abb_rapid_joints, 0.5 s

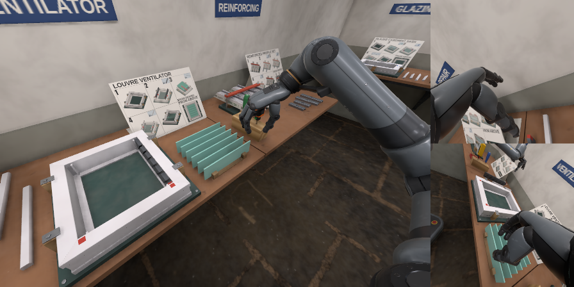R joints 41 72 -8 113 112 -89 -29, 509 -230 218, 3 2 -100, 23 97 3, 34, tips 17 21 124, 26 72 125, 6 73 125, -13 40 67. L joints 33 93 -28 96 33 -72 78, 609 621 262, 28 39 -88, -50 -72 -48, 96, tips 17 13 122, 29 -106 123, 6 -107 125, -13 -40 67. Torso joints 548. Base. Camera 134 -18 495, 76 -16 -63, -21 -98 0
T_ROB_R: MoveAbsJ [40.7,71.9,-7.9,112.6,111.5,-88.6,-28.6], vmax, fine, tool0;
T_ROB_R: g_MoveTo 34.5;
T_ROB_R: Set_thumb [17.0,21.5,123.7];
T_ROB_R: Set_index [25.8,72.4,124.6];
T_ROB_R: Set_middle [5.6,72.5,124.8];
T_ROB_R: Set_ring [-13.1,40.4,67.0];
T_ROB_L: MoveAbsJ [32.8,93.4,-27.6,95.9,32.6,-72.0,77.9], vmax, fine, tool0;
T_ROB_L: g_MoveTo 96.0;
T_ROB_L: Set_thumb [16.9,12.9,121.9];
T_ROB_L: Set_index [29.1,-106.0,123.5];
T_ROB_L: Set_middle [5.6,-107.0,124.6];
T_ROB_L: Set_ring [-13.1,-40.3,66.9];
Set_torso [547.8];
Set_base [0.0,0.0,0.0];

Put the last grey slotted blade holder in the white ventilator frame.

T_ROB_R: MoveAbsJ [40.5,71.9,-7.8,112.7,111.5,-88.5,-28.6], vmax, fine, tool0;
T_ROB_R: Set_thumb [17.1,21.4,123.7];
T_ROB_R: Set_index [25.8,72.5,124.5];
T_ROB_R: Set_middle [5.6,72.7,124.9];
T_ROB_R: Set_ring [-13.1,40.4,67.1];
T_ROB_L: MoveAbsJ [42.8,91.0,-38.2,90.3,48.9,-91.7,90.6], vmax, fine, tool0;
T_ROB_L: Set_thumb [16.9,12.7,122.0];
T_ROB_L: Set_middle [5.6,-106.9,124.6];
T_ROB_L: Set_ring [-13.0,-40.6,67.0];
